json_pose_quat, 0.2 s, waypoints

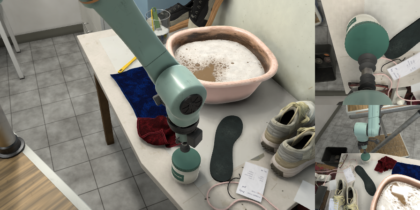R 273 524 108, 1 15 -99, -2 99 15, 40. Camera 540 131 676, -50 55 -67, 74 67 0
{"arm": {"position": [0.273, 0.524, 0.108], "rotation": [0.004, -0.010, 0.997, 0.074], "gripper": 0.040}}

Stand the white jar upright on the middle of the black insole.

{"arm": {"position": [0.273, 0.530, 0.084], "rotation": [0.000, -0.010, 1.000, 0.018], "gripper": 0.000}}
